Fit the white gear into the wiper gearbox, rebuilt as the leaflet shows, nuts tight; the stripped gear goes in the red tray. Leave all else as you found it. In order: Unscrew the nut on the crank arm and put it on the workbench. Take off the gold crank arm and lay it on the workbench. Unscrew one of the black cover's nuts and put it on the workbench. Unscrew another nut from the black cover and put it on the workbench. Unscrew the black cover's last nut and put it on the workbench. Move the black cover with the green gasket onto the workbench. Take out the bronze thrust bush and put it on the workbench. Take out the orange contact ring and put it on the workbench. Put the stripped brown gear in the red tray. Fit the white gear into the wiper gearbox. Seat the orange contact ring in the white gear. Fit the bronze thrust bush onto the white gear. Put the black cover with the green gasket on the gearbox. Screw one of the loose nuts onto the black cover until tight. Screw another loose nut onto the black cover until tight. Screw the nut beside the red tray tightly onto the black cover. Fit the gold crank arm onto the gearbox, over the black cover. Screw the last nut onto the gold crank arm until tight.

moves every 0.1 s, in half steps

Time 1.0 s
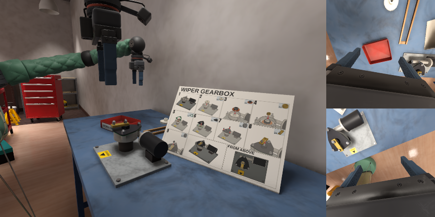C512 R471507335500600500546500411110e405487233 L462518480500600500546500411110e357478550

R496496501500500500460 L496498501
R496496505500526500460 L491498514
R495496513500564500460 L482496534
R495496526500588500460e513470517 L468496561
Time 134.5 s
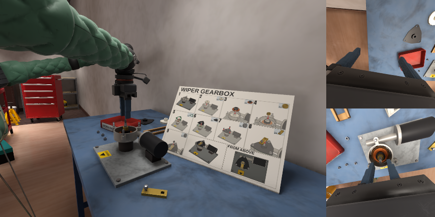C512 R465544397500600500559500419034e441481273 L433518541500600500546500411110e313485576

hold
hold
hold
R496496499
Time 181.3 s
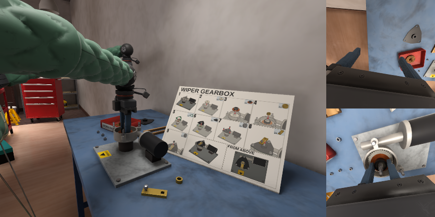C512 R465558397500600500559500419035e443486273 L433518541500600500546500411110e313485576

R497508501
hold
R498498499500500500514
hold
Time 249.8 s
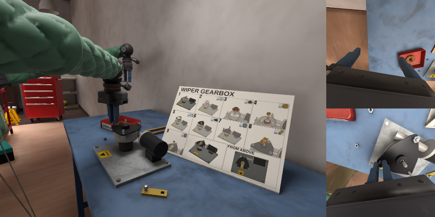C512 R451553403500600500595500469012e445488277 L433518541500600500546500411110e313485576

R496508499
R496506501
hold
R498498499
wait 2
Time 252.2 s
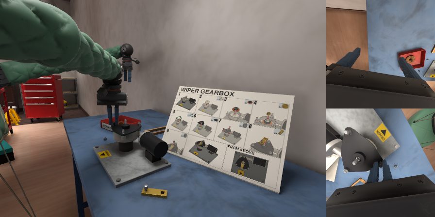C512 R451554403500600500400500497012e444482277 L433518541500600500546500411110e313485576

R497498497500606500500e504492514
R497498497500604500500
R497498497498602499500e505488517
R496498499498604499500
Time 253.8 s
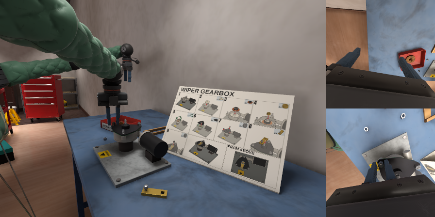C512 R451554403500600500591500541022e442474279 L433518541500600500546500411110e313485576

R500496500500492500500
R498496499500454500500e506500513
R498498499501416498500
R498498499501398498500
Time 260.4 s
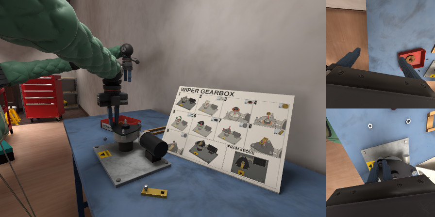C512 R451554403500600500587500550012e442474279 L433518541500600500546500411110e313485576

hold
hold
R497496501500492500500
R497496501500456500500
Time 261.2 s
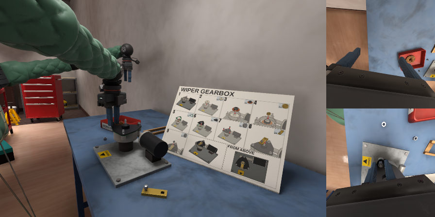C512 R451554403500600500549500587022e443476279 L433518541500600500546500411110e313485576

R498498499500394500500e509512510
R498498499500392500500
R498496499500392500500e508512507
R496498499500394500500
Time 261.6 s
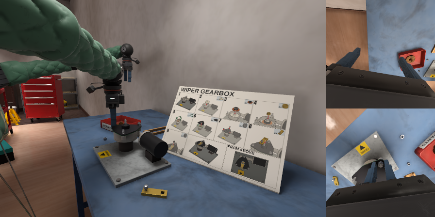C512 R451554403500600500462500592022e443479278 L433518541500600500546500411110e313485576

R498498499500392500500e508514507
R498498499500392500500
R498496499500394500500e508512507
R498496499500392500500
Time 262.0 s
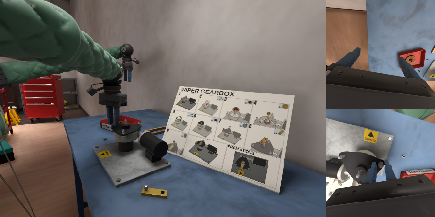C512 R451554403500600500407500537022e444481278 L433518541500600500546500411110e313485576

R497496501500392500500e508510507
R498500499500394500500
R498498499500394500500e507510509
R498498499500392500500
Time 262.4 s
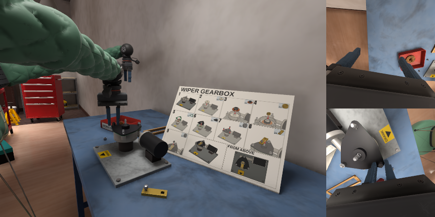C512 R451554403500600500409500458022e444483277 L433518541500600500546500411110e313485576

R496496499500394500500e507510511
R496498499499394502500
R498496499500394500500e507508511
R498498499500394500500
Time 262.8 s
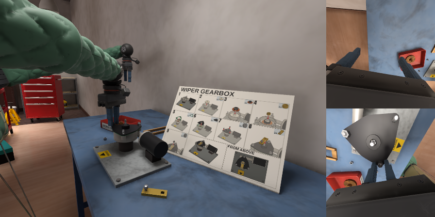C512 R451554403500600500468500405022e444485277 L433518541500600500546500411110e313485576

R498496499500394500500
R498498499500392500500e507508511
R498498499500394500500
R498496499500394500500
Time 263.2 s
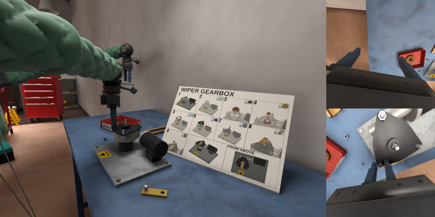C512 R451554403500600500546500411022e445487277 L433518541500600500546500411110e313485576

R498498499500402500500e507508511
R498498499500436500500
hold
hold
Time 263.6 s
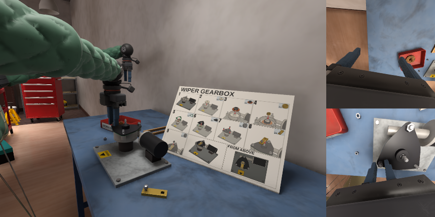C512 R451554403500600500581500442022e445488277 L433518541500600500546500411110e313485576

R498496499500500500486
hold
hold
hold
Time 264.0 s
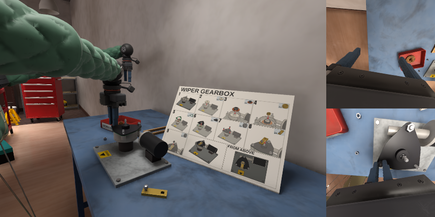C512 R451554403500600500582500442013e445488277 L433518541500600500546500411110e313485576

R498498499
hold
R498498499500500500495
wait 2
R498498499498546499500
R498498499498590499500
R498498499500606500500e504492512
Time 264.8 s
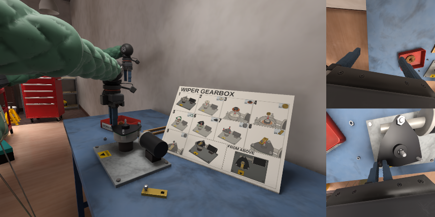C512 R451554403500600500558500419012e445488277 L433518541500600500546500411110e313485576

R498498499500606500500
R498498499500606500500
R498498499500608500500e504494508
R499498497500604500500
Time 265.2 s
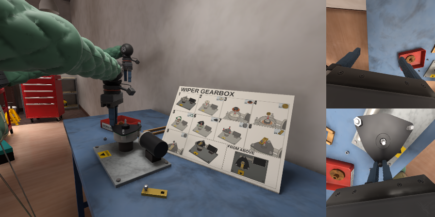C512 R451554403500600500481500402012e445486277 L433518541500600500546500411110e313485576

R499498497500604500500e503492510
R499498497498608499500
R499498497498608499500e505490510
R499498497500606500500
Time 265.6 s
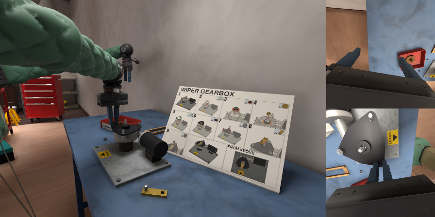C512 R451554403500600500417500444012e444484277 L433518541500600500546500411110e313485576

R499498497501608498500e504492514
R497498497498606499500
R497498497498608499500e504488512
R497498497500606500500
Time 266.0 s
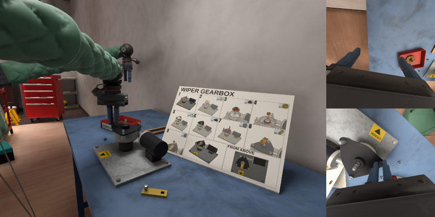C512 R451554403500600500402500522012e444482278 L433518541500600500546500411110e313485576

R497498497500606500500e504490514
R497498497498608499500
R497498497498606499500e505490515
R497498497500606500500
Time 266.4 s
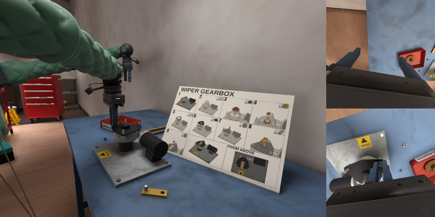C512 R451554403500600500448500586012e443479278 L433518541500600500546500411110e313485576

R497498497500606500500e504488514
R496498499500606500500
R496498499499606502500e505488517
R496498499499608502500
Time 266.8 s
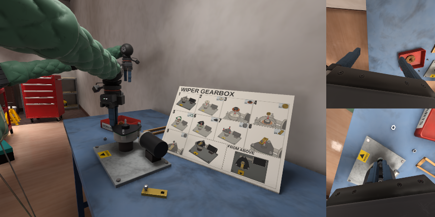C512 R451554403500600500526500597012e443477278 L433518541500600500546500411110e313485576

R496498499500608500500e504488514
R496498499500606500500
R496498499500598500510e503488516
R496498499500564500500
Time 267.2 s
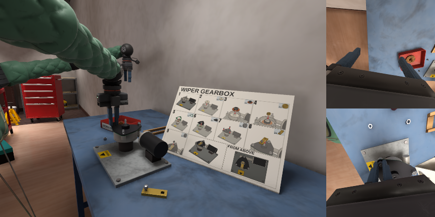C512 R451554403500600500582499558012e442474279 L433518541500600500546500411110e313485576

hold
hold
R498496499500492500500
R498498499500454500500
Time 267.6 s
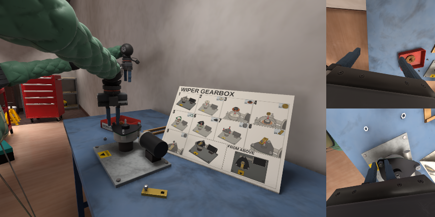C512 R451555403500600500590500544022e442474279 L433518541500600500546500411110e313485576

R498498499500412500500e509512510
R498498499500392500500
R498496499500390500500
R498498499500390500500e509514510
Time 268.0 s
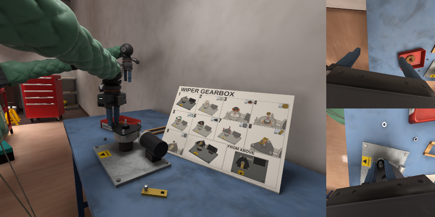C512 R451555403500600500547500588022e443477278 L433518541500600500546500411110e313485576

R498498499500388500500
R498496499500390500500e509512512
R498498499500390500500
R498498499500390500500e509512510
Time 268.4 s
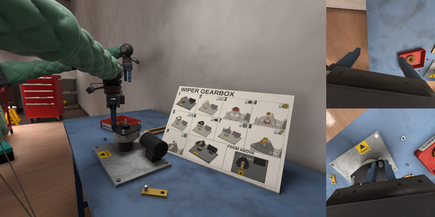C512 R451555403500600500457500590022e443479278 L433518541500600500546500411110e313485576

R498498499500388500500
R498496499500390500500e508512507
R498498499500390500500
R497496501500390500500e508512507
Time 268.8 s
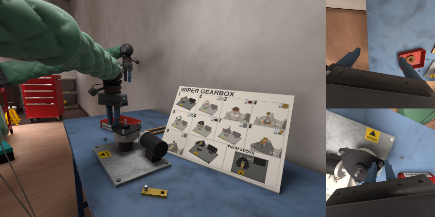C512 R451555403500600500404500527022e444482278 L433518541500600500546500411110e313485576

R498498499500390500500
R498498499500390500500e507510505
R498498499500390500500
R498496499500390500500e507510509
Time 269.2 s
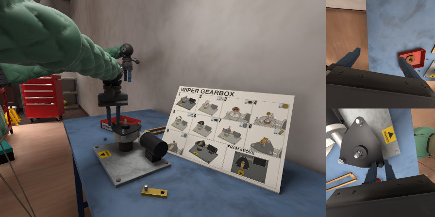C512 R451555403500600500415500447022e444484278 L433518541500600500546500411110e313485576

R496498499500388500500
R496496499500390500500e506510506
R498496499500398500500
R498496499500436500500
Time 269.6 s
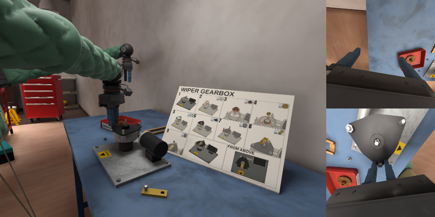C512 R451554403501600500472500404022e444486277 L433518541500600500546500411110e313485576

hold
R498498499
R498498499500500500478
hold
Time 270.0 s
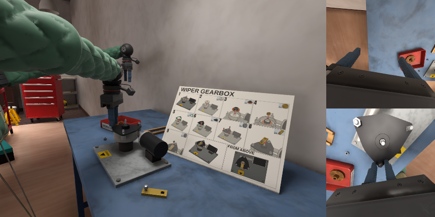C512 R451555403500600500491500400022e445487277 L433518541500600500546500411110e313485576

hold
hold
hold
hold
R496498499499544502500e506496513
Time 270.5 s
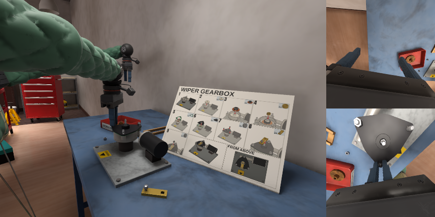C512 R451555403501600500491500400012e445487277 L433518541500600500546500411110e313485576

R496498499500586500500
R496498499500602500500e504490512
R496498499500602500500
R496498499500602500500e504492512
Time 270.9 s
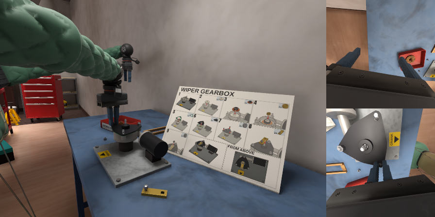C512 R451555403500600500423500437012e444484277 L433518541500600500546500411110e313485576

R496498499500604500500
R496498499500602500500e504492512
R496498499500604500500
R496498499500602500500e504492512
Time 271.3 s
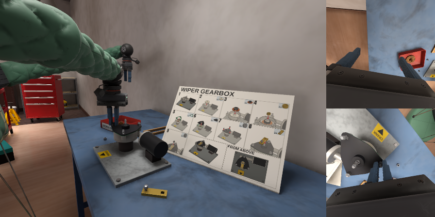C512 R451555403500600500400500500012e444482278 L433518541500600500546500411110e313485576

R498498499500600500500
R498498499500604500500e505492510
R498498499500602500500
R498498499500602500500e504490512
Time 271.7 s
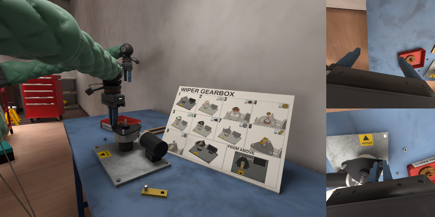C512 R451555403500600500428500569012e444480278 L433518541500600500546500411110e313485576

R498498499500596500500
R498498499500576500500
R498498499500550500500e505494510
R498498499500540500500
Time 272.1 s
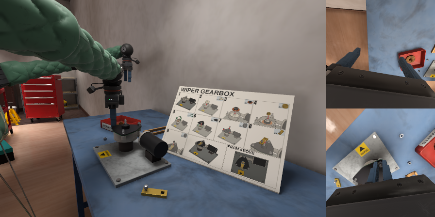C512 R451555403500600500480500598012e443479278 L433518541500600500546500411110e313485576

R498498499500538500500
R498498499500538500500
R499498497500538500500
R499498497500536500500
